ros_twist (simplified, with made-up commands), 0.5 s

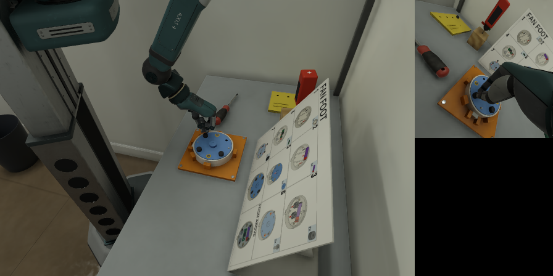R 333 -122 72, 0 0 -100, 89 -46 0, 0, tips 15 41 124, 17 51 126, 6 43 70. Base. Camera 248 -704 632, 11 69 -71, 98 -21 -5

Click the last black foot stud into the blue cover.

twist: {linear: {x: 0.000, y: 0.000, z: 0.000}, angular: {x: 0.00, y: 0.00, z: 0.00}}
gripper: {position: 0.069}
thumb: {thumb_x: -0.002, thumb_y: -0.106, thumb_z: -0.002}
index: {index_x: -0.004, index_y: 0.097, index_z: -0.003}
middle: {middle_x: 0.000, middle_y: 0.000, middle_z: 0.008}
cmd_vel: {linear: {x: 0.000, y: 0.000}, angular: {z: 0.000}}
